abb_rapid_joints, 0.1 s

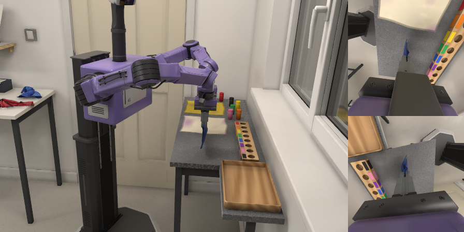R joints 115 8 70 90 -38 -90 -9, 454 46 963, -1 0 -100, -94 -33 1, 3. L joints 125 65 60 128 72 101 -43, 394 230 964, 0 0 -100, 94 34 0, 2. Torso joints 717. Base. Camera 900 -1240 1515, -39 85 -36, 90 43 2
T_ROB_R: MoveAbsJ [114.7,8.3,69.9,89.9,-37.9,-89.7,-9.2], vmax, fine, tool0;
T_ROB_R: g_MoveTo 2.8;
T_ROB_L: MoveAbsJ [125.4,65.4,59.9,128.5,71.7,100.6,-42.8], vmax, fine, tool0;
T_ROB_L: g_MoveTo 2.2;
Set_torso [717.2];
Set_base [0.0,0.0,0.0];

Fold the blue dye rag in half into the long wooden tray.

T_ROB_R: g_MoveTo 0.5;
T_ROB_L: MoveAbsJ [125.4,65.3,59.8,128.5,71.7,100.7,-42.9], vmax, fine, tool0;
T_ROB_L: g_MoveTo 0.0;
